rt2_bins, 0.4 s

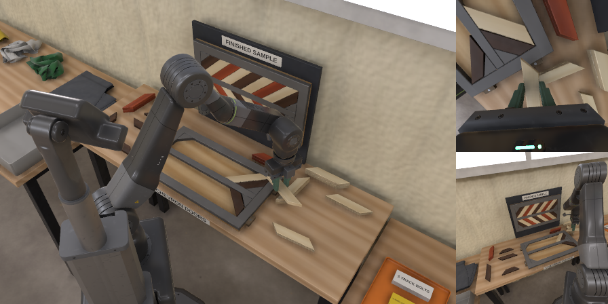R 153 -525 80, -1 -1 -100, 27 -96 1, 30. Base. Camera -690 -170 1124, 70 -15 -70, -21 -98 -1

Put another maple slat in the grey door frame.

0 150 203 127 128 128 89 208 128 128 128
